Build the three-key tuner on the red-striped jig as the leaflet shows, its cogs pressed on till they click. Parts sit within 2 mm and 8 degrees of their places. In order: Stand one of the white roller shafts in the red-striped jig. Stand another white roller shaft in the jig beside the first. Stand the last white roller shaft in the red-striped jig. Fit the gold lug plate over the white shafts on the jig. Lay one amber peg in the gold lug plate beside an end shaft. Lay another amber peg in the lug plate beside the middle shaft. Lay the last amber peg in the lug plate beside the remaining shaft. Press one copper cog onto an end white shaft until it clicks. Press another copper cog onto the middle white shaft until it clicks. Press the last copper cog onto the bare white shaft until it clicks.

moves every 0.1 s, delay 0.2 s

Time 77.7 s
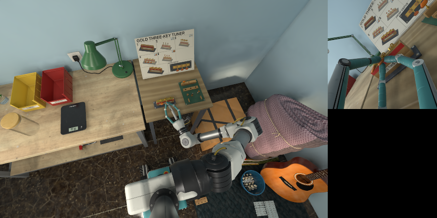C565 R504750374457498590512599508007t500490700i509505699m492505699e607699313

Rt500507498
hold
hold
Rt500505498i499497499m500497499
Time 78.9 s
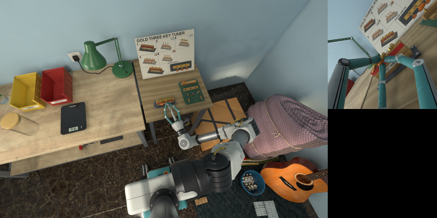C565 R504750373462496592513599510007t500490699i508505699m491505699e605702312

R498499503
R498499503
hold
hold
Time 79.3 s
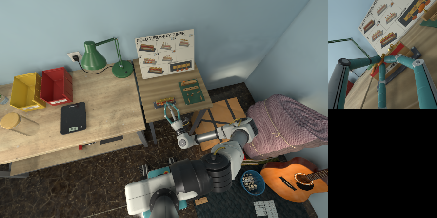C565 R504750374463495593513599510007t500490699i508505699m491505699e604703313

R499498499
hold
hold
hold
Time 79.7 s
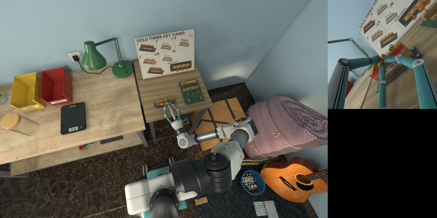C565 R504750375462495593513599510007t500490699i508505699m491505699e604703313

hold
hold
hold
R499499499
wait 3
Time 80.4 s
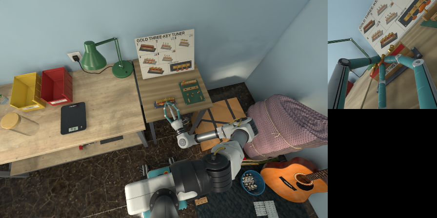C565 R504750375462495593513599510007t500490699i508505699m491505699e604703313

hold
Rt500503499i499498500m500499500
Rt500499500i500500501m500500501
Ri501500500m499500500
Rt500498500i502501500m498501500
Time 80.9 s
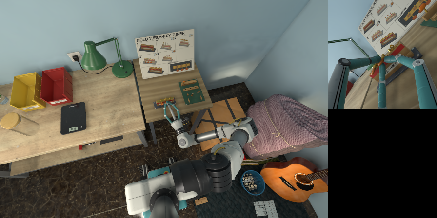C565 R504750375462495593513599510007t500490699i509506699m491505699e604703313

Rt500498499i503501499m497501499
Rt500497500i503501500m497501500
Rt500496500i503501500m497501500
hold
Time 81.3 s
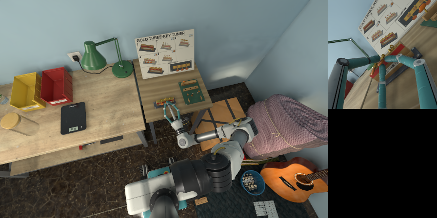C565 R504750375462495593513599510012t500488699i511507699m489506699e604703313

R501499495
R504499488i501501500m499501500
R508494484496500501500
R511485487488501501500
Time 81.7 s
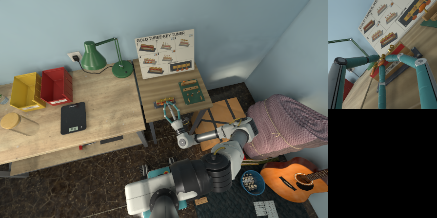C565 R504750374462495593513599510018t500484699i513508699m487507699e604703313

R513474495480501502500
R514465503473501502500
R516464511469501502500
R517468518467501500500
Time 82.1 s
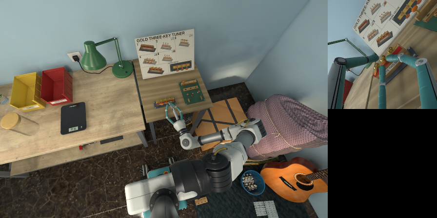C565 R509745371463510593511599494019t500484699i514508699m486508699e611697309

R517476526468500498500
R517485532469500495500
R517492537471500494500
R516495538472500494500e502467508
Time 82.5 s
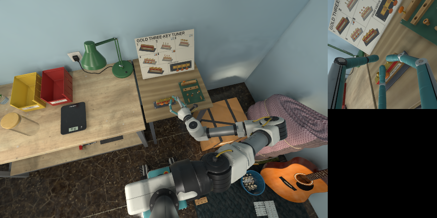C565 R515738378465545582511589456019t500484699i514508699m486508699e623678305

R516497539474500494500
R517498539474500493500
R517499538473501493500
R517499540472501493500
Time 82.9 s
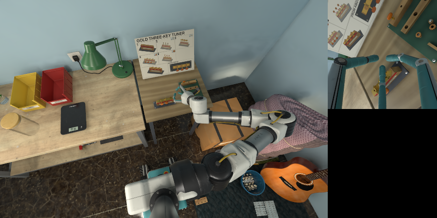C565 R522738391469571563517569430019t500484699i514508699m486508699e624667307

R518499543470501492500
R518499547468500492500
R517498546468500492500
R515499542470500493500
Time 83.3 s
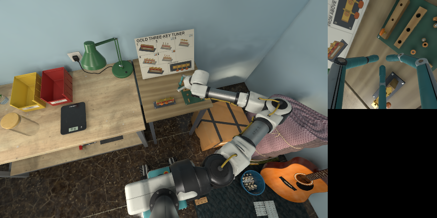C565 R529740405476590536521541411019t500484699i514508699m486508699e617659318

R511498533476500494500
R508499524482500496500
R505498514489500497500
R503499505
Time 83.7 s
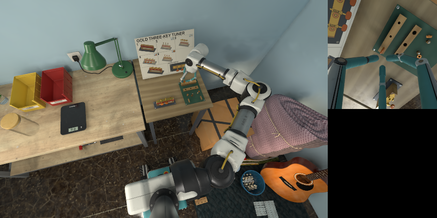C565 R535741417483598503524507403019t500484699i514508699m486508699e598655335

hold
hold
hold
R500506499
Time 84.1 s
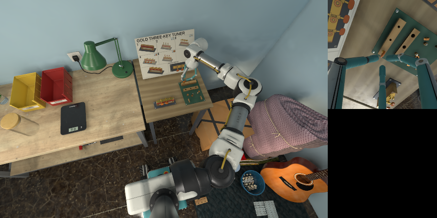C565 R537741419484599495524499403019t500484699i514508699m486508699e590655341

R500513498e497504502
R500517498
R499517499
R499515498
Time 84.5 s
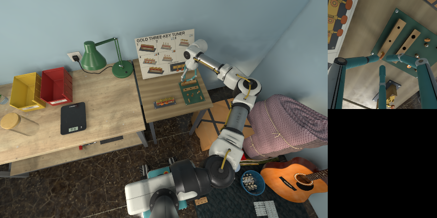C565 R537744419485599496524499403019t500484699i514508699m486508699e590655341

R499513498
R499508499501500500500
hold
hold
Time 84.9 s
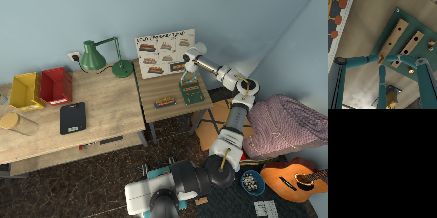C565 R537749419485599496524499403019t500484699i514508699m486508699e589657341

hold
Rt500502500i499499500m501499500
Rt500504500i497498500m503498500
Rt500504500
Rt500504500i497498500m503498500
Rt500504500i497498500m503498500
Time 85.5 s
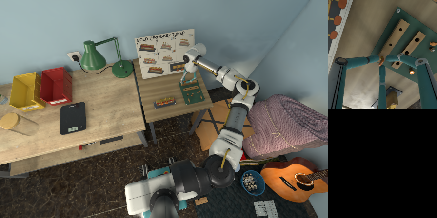C565 R537750419485599496524500403016t500486699i513508699m487507699e589658341

Rt500504500i497498500
Rt500499500i497498500m499500500
Rt500503499i497498499m503498499
R500497498t500506497i494496497m507496497
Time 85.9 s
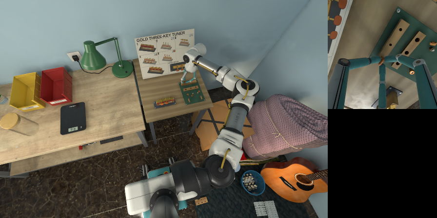C565 R537750419485599496524500403009t500490700i510506699m490506699e589658341

R500489498t500507498i496497498m507496498
R499479498m504497499
R499469498t500504499i498496499m500497500
R500463496501500500500
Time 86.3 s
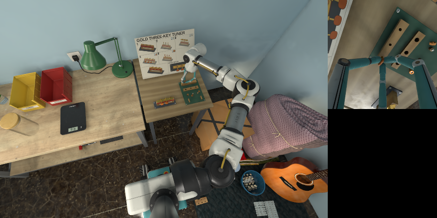C565 R537749419485599496524500403006t500490699i508506699m493505698e589657341

R503466491507500501500e525486484
R505473484515500503500e545489469
R508482477523500506500
R509489472529500508500t500505499i498496499m501496499
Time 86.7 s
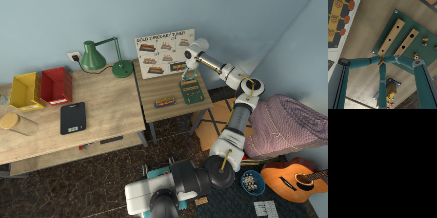C565 R538738418484599499524503403006t500490699i508505699m492505699e593653338

R509495469531500509500t500506498i497495498m502496498
R507497468532500509500
R506496469531499508500i497495498m502496499
R505496470530499508500
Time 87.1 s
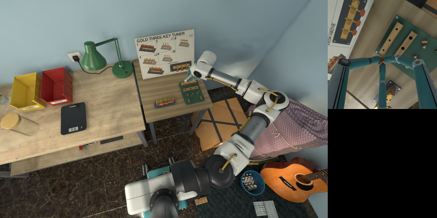C565 R540735413478593530522535409006t500490699i508505699m492505699e615655321

R504497473527499508500
R503499477524499507500
R503499480521499506500
R504500482520499505500
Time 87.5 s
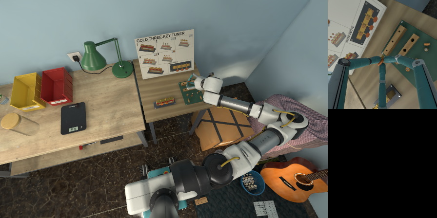C565 R542732406471574561517567427006t500490699i508505698m492505699e628659300

R504500482519499505500
R504501482519499505500
R504501482519499505500
R503502481521499505500i498495499m501496499
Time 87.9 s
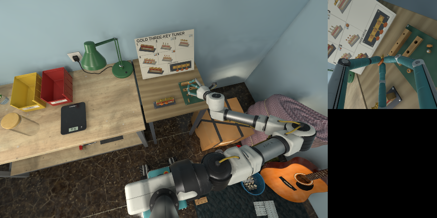C565 R544731400467555577513583446006t500490699i508505698m492505699e632660290

R504501479524499506500
R503499479524498506500
R501498482520498506500
R499497487514498504500m500497499
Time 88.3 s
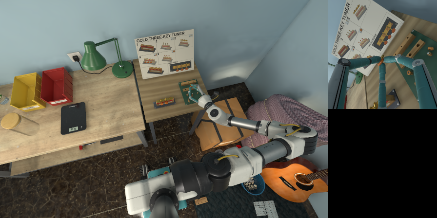C565 R546731395465532588508595468006t500490699i508505699m492505699e633661287

Rt500505499i499496499m499497500
hold
hold
R499499499501500500500t500505498
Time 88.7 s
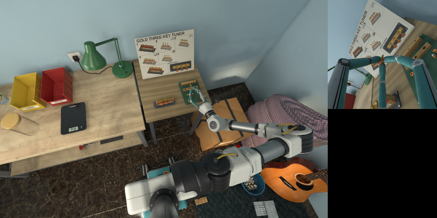C565 R546730391462513592503599487006t500490699i508505699m492505699e632663289

hold
hold
hold
R493502494501500500500
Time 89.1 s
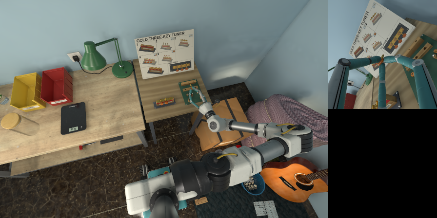C565 R546730391462512592503599488006t500490700i508505699m491505699e632663289

R485507488502500499500
R474514480504500498500
R467519474506500497500e485526526
R462523469508499497500e481531531
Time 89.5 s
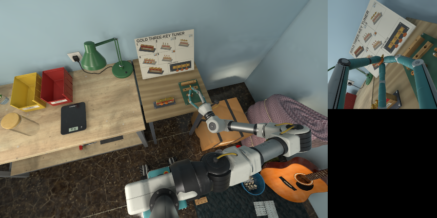C565 R544731389462511592503599489006t500490699i508505699m491505699e631664291

R460524468508499497500
R459525468508499497500
R460525468507500496500
R462522470507500497500
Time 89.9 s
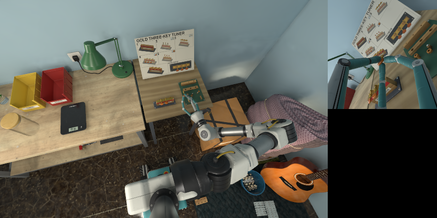C565 R532737380461505592507600497006t500490699i508505699m491505699e625674300

R467520474506500497500
R474516483505500498500
R481512492
R488507500502500499500
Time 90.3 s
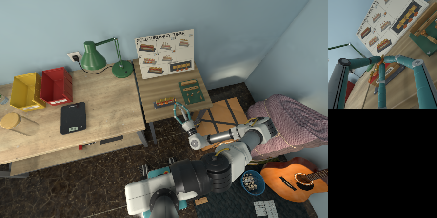C565 R519746370461499592511599505006t500490699i508505699m491505699e616690308

R493504505
hold
hold
R499499500
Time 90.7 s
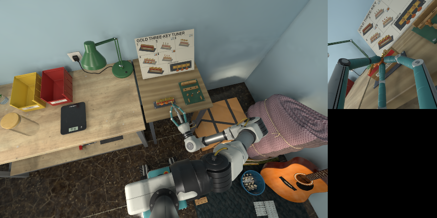C565 R514749369461497592512599509006t500490699i508505699m491505699e611696310

hold
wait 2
R499499501499500500500
R499499502
R499499504e501495503
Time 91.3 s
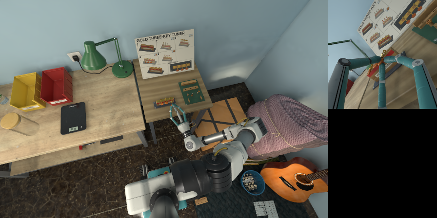C565 R514750370461497592512599508006t500490699i508505699m491505699e611696311

R498499504
R498499505
R497498505
R498498505
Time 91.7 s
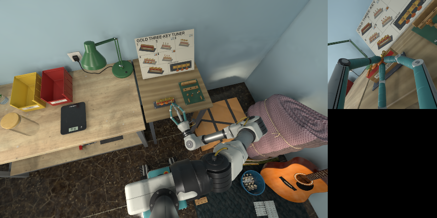C565 R514750371461498592512599507006t500490699i508505699m491505699e610695312

R497499505
R497500505501500500500
R497499505
R498499504
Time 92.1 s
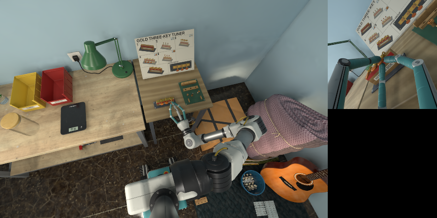C565 R513750374461498592512599508006t500490699i508505699m491505699e610695312

R498499504
R498499503
R498499503
R499499503
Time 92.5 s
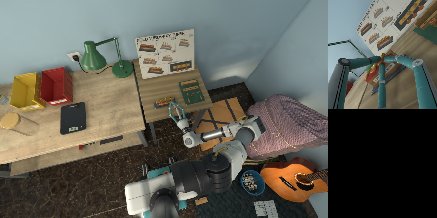C565 R513750376461497592512599508006t500490699i508505699m491505699e609695313

R499499502
hold
hold
hold
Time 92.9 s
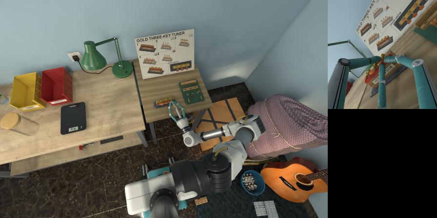C565 R513750377461497592512599508006t500490699i508505699m491505699e609695313

Rt500503499i500498500m500499500
Rt500499500i500500501m500500501
Ri501500500m499500500
Rt500498500i502501500m498501500
Rt500498500m497501500
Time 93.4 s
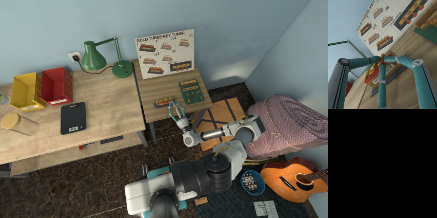C565 R512750377461497592512599508008t500489700i508506699m491505699e609695313

Rt500497500i503501500m497501500
Rt500496500i503502500m497502500
Ri503502500m497502500
Ri503501500
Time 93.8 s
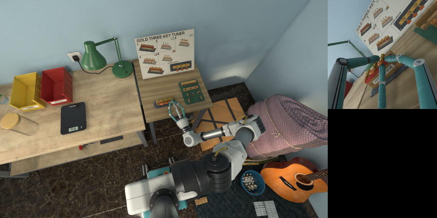C565 R512750377461497592512599508014t500486700i511507699m488506699e609695313

hold
R501499495
R503499489
R507498485498502501500
R510495486493505504500
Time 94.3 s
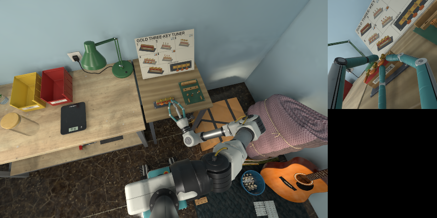C565 R513750377461497592512599508020t500483700i514508699m486508699e609695313

R512490493487509507500
R514487501481513510500
R515485506477515512500e514482494
R515484508475516513500e514479495
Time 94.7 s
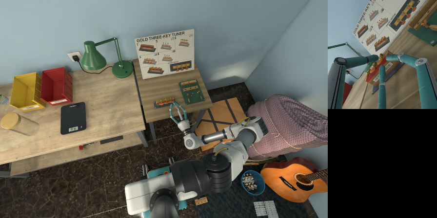C565 R516749373466503594508600500020t500483700i514508699m486508699e612694310

R515483509475516513500e513477496
R515483509475517513500
R515484509475517513500
R515484510475516513500
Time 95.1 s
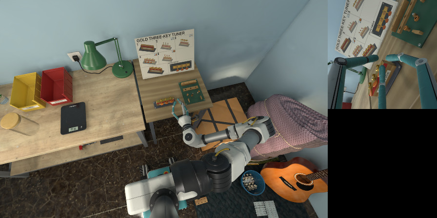C565 R523746376481526595490595471020t500483700i514508699m486508699e616688309

R516484511475516513500
R516484511475516513500
R516484510475516513500
R517484511474517513500
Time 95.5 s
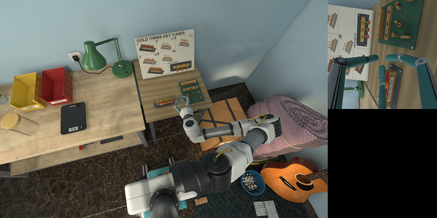C565 R530742379493552585468580449020t500483700i514508699m486508699e620680308

R517484511474517513500
R518485512474517513500
R517486511475516513500
R518486511475516513500
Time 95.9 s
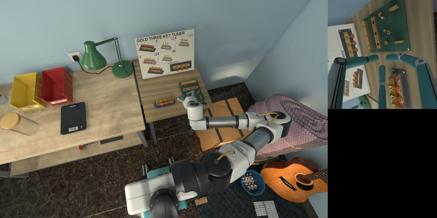C565 R536738383498575566445555437020t500483700i514508699m486508699e623670307

R515487510477514512500
R511489508482511509500
R507493504488507506500
hold
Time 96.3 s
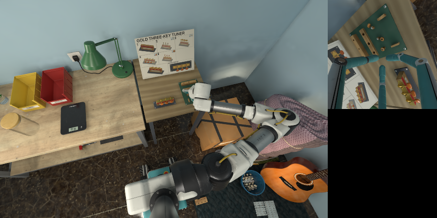C565 R543735386495590543426525438020t500483700i514508699m486508699e624663307

hold
R499498498
hold
hold
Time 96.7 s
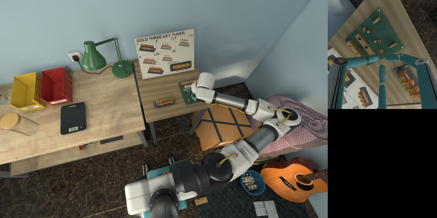C565 R544734386492594533421515440020t500483700i514508699m486508699e624662308

hold
hold
Rt500489503i510506503m490506503
Rt500463506i532519506m468519506
Rt500443503i554532503m446532503
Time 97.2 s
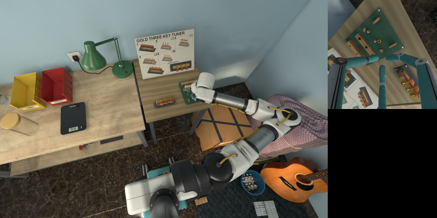C565 R544734386492594533421515440020t500483700i514508699m486508699e624662308

Rt500441498i557533497m443533497
Rt500457494i539522494m461522494
hold
hold
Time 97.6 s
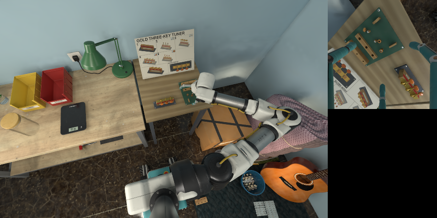C565 R544734386492594533421515440155t500418703i574543703m426543703e624662308

hold
R499502501498502500500t500502500i498499500m502499500
R498506503496505500500t500508500i493496500m507496500
R497508506495506500500t500512500i490494500m510494500
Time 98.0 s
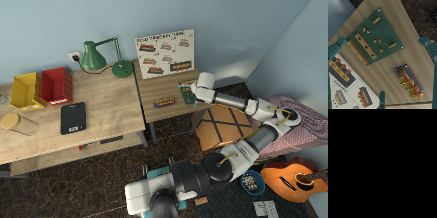C565 R544734386492594533421515440175t500404700i583548700m417548700e624662308

R497509506495507500500t500511500i490495500m509495500
R497509506494507500500t500511500i491495500m509495500
R497510505494507499500t500511500i491495500m509495500
R497510506494507499500t500511500i491495500m509495500
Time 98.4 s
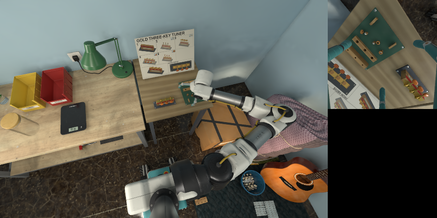C565 R544737388494596528417511445153t500418700i572541700m428542700e621663311

R497510506495507500500t500511500i491495500m509495500e490502512
R497509506495507500500t500511500i491494500m509495500e491500511
R497509506495508500500t500511500i491494500m509495500
R497509506494507500500t500511500i491494500m509495500
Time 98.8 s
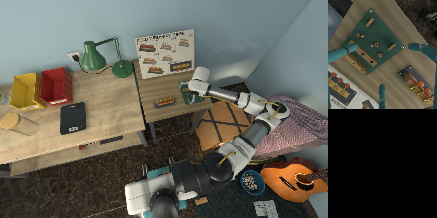C565 R543741390497598521413507452126t500432700i560535700m439535700e617664316

R497510505494507500500t500511500i490495500m509495500
R498509506494507499500t500511500i490495500m509495500
R498510505495507499500t500512500i490495500m509495500
R498510506495507499500t500512493i490494500m510494500
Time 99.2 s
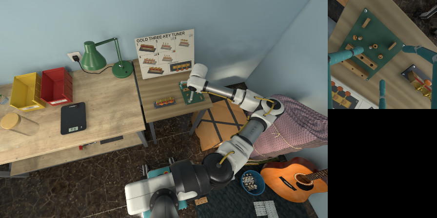C565 R543745392498599514409504460098t500447700i549528700m451529700e613665321

R497510506495507500500t500512482i490494491m510494496
R497509506494507500500t500512471i490494481m510494486
R497509506494507500500t500511475i490494470m510494474
R498509505495507500500t500511486i491495477m510494473
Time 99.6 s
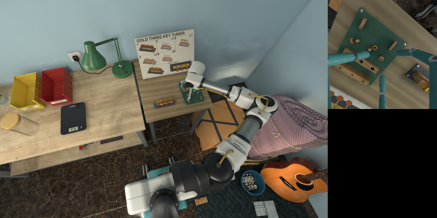C565 R542750394499600507406502467066t500463687i534520695m463521698e609667325

R498508505496507500500t500511496i491495487m508495482
R499505503497504500500t500511500i491495497m508495493
Rt500505500i491495499m508496498
Rt500504500i495497499m505497499
